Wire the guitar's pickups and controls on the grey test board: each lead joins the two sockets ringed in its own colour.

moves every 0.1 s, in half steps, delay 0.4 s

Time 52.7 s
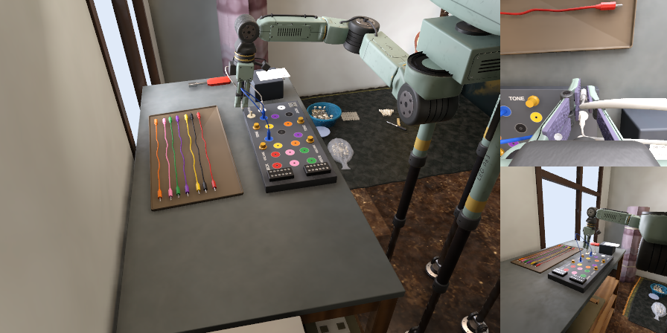C539 R483664542487599498484500599011e580617552

R598484515499500504500e600502516
R614492518e622514515
R614494516498500502500e617516508
R591508512498500502500e593518501
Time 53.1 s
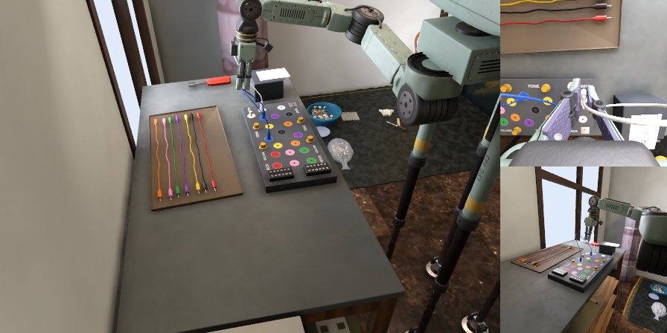C539 R488647543486599498485500599010e587608551

R560526509
R529554505
R509576503
R502574500e513538504
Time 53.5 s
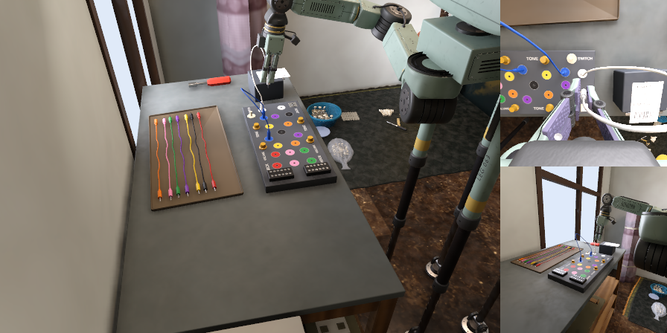C539 R508645546483598498485499599010e605610553

R500552500e506520501
R500526500
hold
hold
